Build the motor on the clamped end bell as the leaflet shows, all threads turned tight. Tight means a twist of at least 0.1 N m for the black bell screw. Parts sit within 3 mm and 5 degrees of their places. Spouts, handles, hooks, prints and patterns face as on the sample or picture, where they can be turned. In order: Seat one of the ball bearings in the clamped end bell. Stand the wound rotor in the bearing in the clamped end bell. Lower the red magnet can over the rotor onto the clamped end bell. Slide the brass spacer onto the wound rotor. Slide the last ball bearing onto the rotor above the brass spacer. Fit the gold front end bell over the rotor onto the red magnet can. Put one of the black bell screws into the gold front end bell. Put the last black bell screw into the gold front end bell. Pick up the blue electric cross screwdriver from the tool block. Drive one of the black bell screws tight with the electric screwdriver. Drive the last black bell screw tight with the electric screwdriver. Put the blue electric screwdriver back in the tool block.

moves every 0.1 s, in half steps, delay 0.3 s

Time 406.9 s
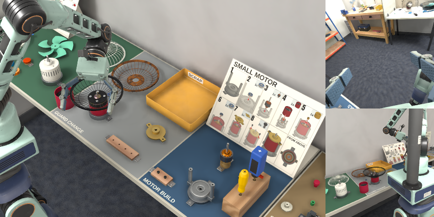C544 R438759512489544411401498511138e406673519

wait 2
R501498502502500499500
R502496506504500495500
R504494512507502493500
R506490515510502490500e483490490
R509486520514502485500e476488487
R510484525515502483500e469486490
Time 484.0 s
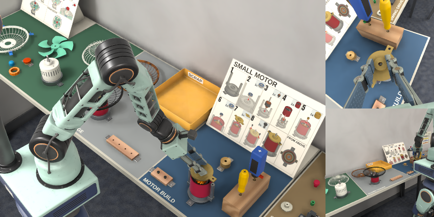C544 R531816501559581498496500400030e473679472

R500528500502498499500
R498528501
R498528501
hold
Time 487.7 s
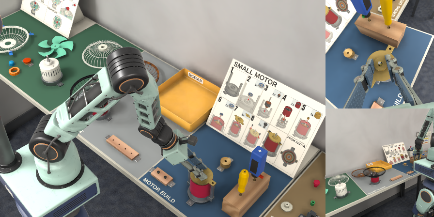C544 R531820501559581500500500400030e478683470

R500522500
hold
hold
hold
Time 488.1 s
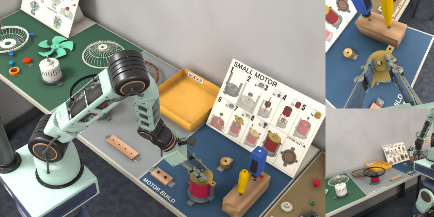C544 R531821501561580500500500400030e479685469

R500508500
R500496500
R500494500
R500494500500500500500
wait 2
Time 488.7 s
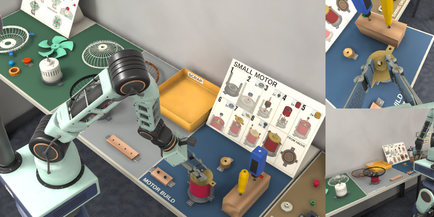C544 R531821501559581500500500400030e478683470

hold
hold
R500496500
hold
hold
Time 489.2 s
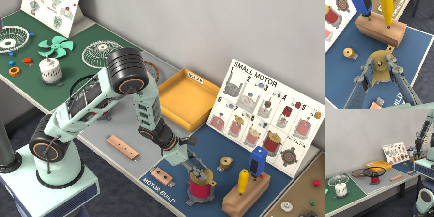C544 R531821501559581500500500400030e478683470

hold
R499486498
R499476498
R499480498500498500500
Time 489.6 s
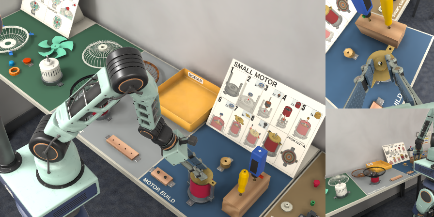C544 R532820501559581500500500400030e477683470

hold
hold
hold
hold
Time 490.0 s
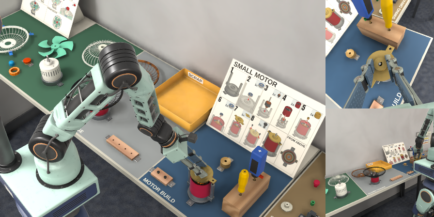C544 R531817501559581501501500400030e473680470

hold
R500502500
hold
R500502500
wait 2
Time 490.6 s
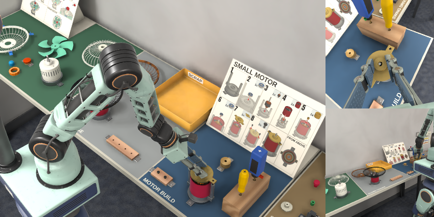C544 R531817501559581501501500400030e474680470

hold
R500508500
R500518500
R501524502
R498526501
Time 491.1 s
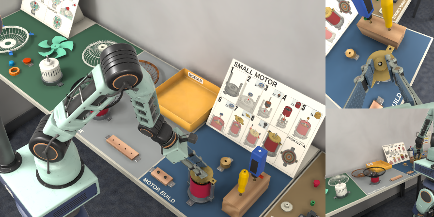C544 R531818501559581501501500400030e475681470

R498526501
R499528498
R500530500
hold
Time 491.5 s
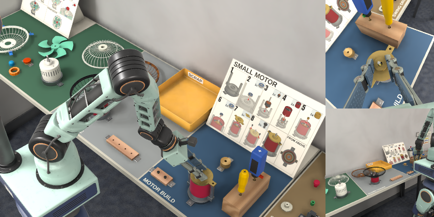C544 R532821501560580501501500400030e479684469

hold
R500516500
R500504500
R500500500
R500496500
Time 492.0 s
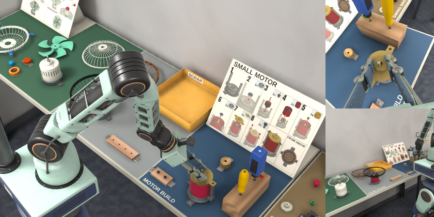C544 R532821501561580501501500400030e479685469

hold
hold
R499498498500500500512
R499500498
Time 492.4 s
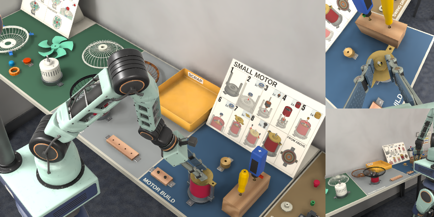C544 R532821501559581501501500400030e478684469

hold
R498502501
hold
hold
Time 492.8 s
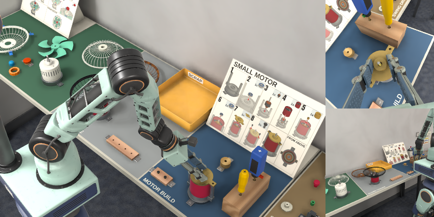C544 R532821501559580501501500400042e478684469

hold
hold
R494488499501504504500
R487476502502510510497
R473472507503514518500
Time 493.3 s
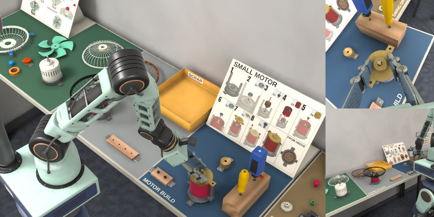C544 R531821501559581501501500400042e478684469

R461480515503518522497
R449500528505522525500
R437522539508522529496
R424540545508524533500e517514525
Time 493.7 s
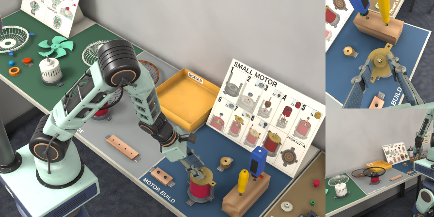C544 R527817502551586498493502400037e468676476

R419550549507526534497e537526515
R416554551507526534500e548536510
R418554550507526534500e555544506
R429552542507524531497e556548500
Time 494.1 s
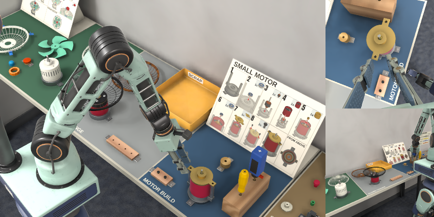C544 R513822511531595497476504403032e471678482

R447550532507520524500e552548498
R468544520505514518500e542542498
R484534509504508512500e532534497
R495518503502504506500e517518496
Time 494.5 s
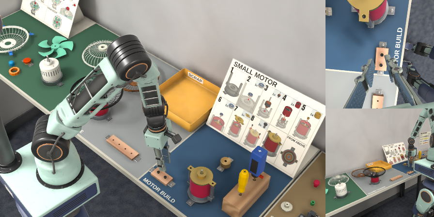C544 R497833521508600498458501409027e482687483

R500506500e505506497
Re501500497
hold
R500502500
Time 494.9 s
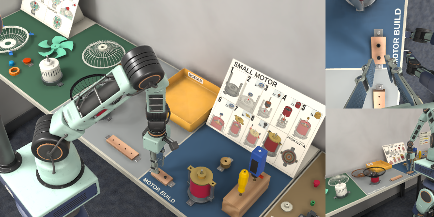C544 R494840523500600500453500412027e486692483

R501512502
R504524502
R504532502
R503530501
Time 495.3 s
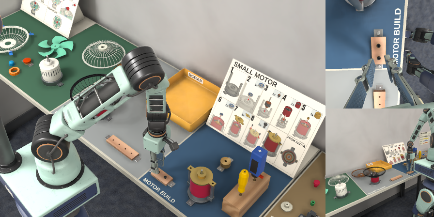C544 R494841523500600500453500412027e487693484

R500516500
hold
R500500500
R500500500500500500473
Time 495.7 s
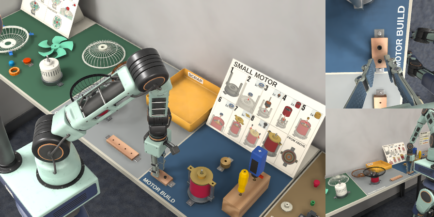C544 R495846524500600500453500412027e490697487

R500500500
hold
hold
hold
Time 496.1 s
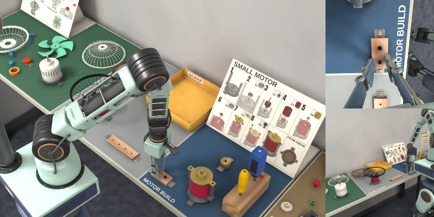C544 R494846523500600500453500412019e490697487

hold
hold
hold
hold
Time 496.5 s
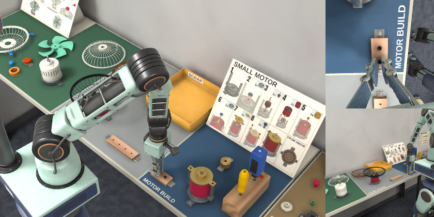C544 R494846524500600500453500412009e490697487

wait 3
R500486500
R502468499
R510452493
R523442487
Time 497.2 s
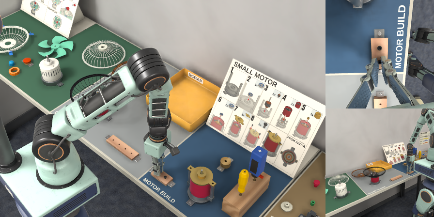C544 R494846524500600500453500412009e489696487

R539434475
R552430466
R563428461
R570428457e473484426
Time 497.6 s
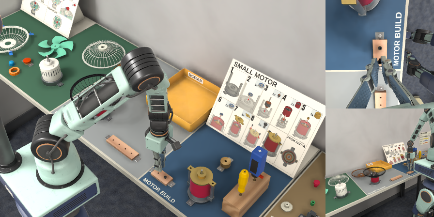C544 R499833520500600500453500412009e484689476

R576430452e478492433
R580436450
R582442450
R586450448
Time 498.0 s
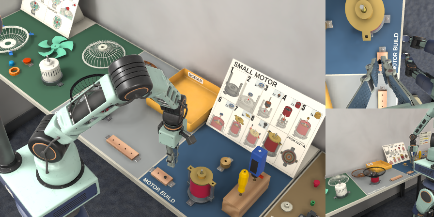C544 R514817511500600500453500412009e478685461

R580464450500502500500
R570478457
R557492466
R541506474
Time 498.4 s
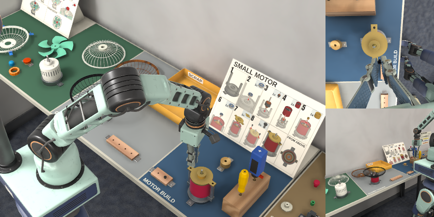C544 R531806499500600500452500412009e477686452

R527530483
R518548490
R509550496
R503538498
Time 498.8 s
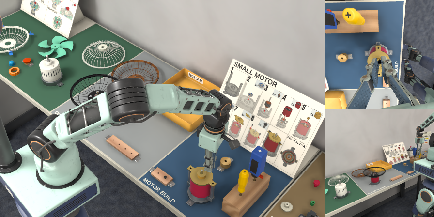C544 R540806494500600500452500412009e481691450

R500520500e508512494
hold
R499500498
hold
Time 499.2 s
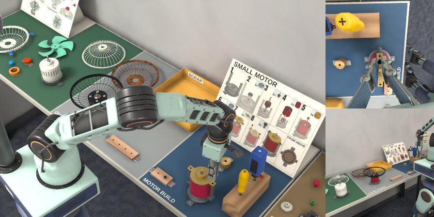C544 R542816493500600500452500412009e484696450

R500502500
R502510499
R503520498
R503522498
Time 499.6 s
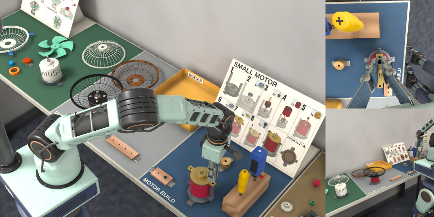C544 R542816493500600500452500412009e484696449

R502520499
R500516500
R500514500
R500510500
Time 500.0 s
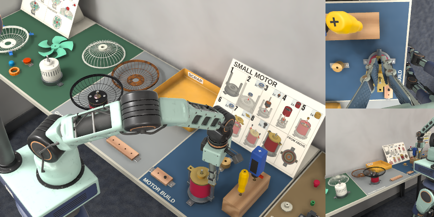C544 R542821492500600500452500412009e486698449

hold
hold
R500500500
hold
hold
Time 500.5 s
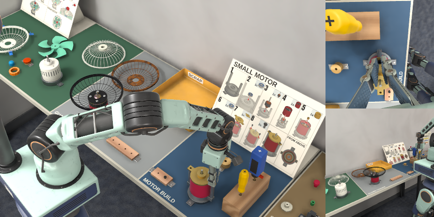C544 R542822492500600500452500412009e487699450

hold
R500500500500500500513
hold
hold
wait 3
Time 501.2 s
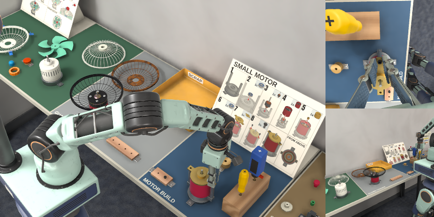C544 R542822492500600500452500412022e487699450

R500486500
R498468501
R494444502
R489430505
R482440510501498502500
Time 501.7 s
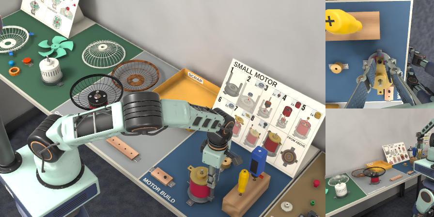C544 R542820492500600500452500412022e486697450

R473460517
R458484524
R445504533500498500503
R429524542
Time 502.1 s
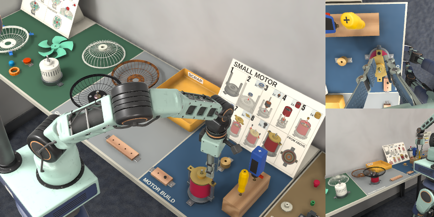C544 R538806494500600500453500412022e479689450

R418542547500496500500e498488526
R415556549e510498532
R417568548500498500500e520506542
R421574545500498500500e526512552
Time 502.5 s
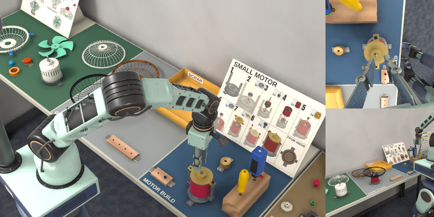C544 R526809502501600500454500411025e476685455

R428576540500496500500
R444570532
R458562524
R476552514
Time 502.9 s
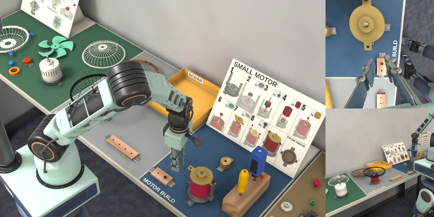C544 R507826514501600500456500410025e482687466

R489540505
R498522501
hold
hold
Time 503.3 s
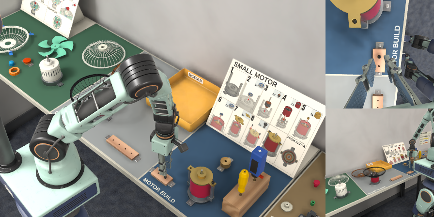C544 R500838517500600500457500410025e487692476

hold
hold
R500514500
R503526501498498501500
R503532501
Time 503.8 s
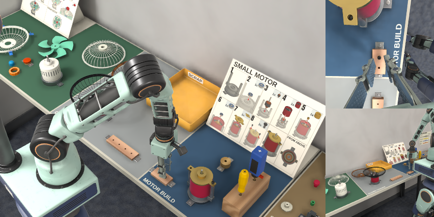C544 R501839517500600500457500410025e488693476

R503530501500500500500
R500518500
hold
hold
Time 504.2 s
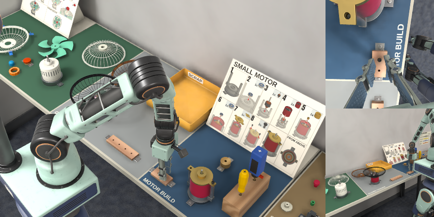C544 R501845517500600500457500410025e491697479

R500500500500500500475
hold
hold
hold
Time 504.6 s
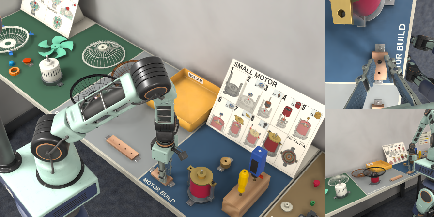C544 R501846517500600500457500410020e491698480

hold
hold
hold
hold
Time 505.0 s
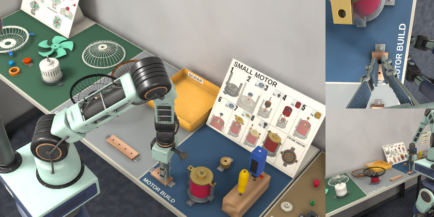C544 R501846517500600500457500410009e491698480

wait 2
R500482500
R502462499
R509436496
R523418494
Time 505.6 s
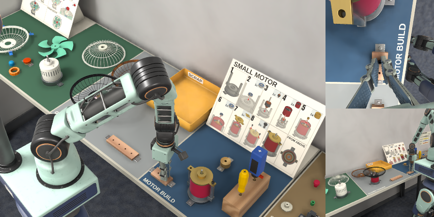C544 R501846517500600500457500410009e491697479

R544412486e464468430
R563418478501502502500
R575432475
R578448475501502502500
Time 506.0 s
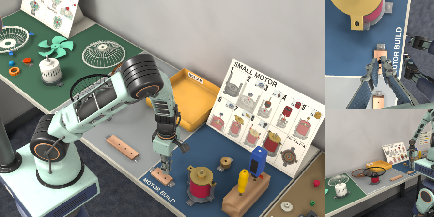C544 R504831516501600500457500410009e483688469

R564468480500502500500
R546482485
R521492492
R508498497
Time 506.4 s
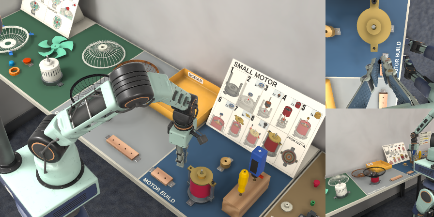C544 R520817511500600500456500410009e481688459

hold
hold
R501510502
R502520503
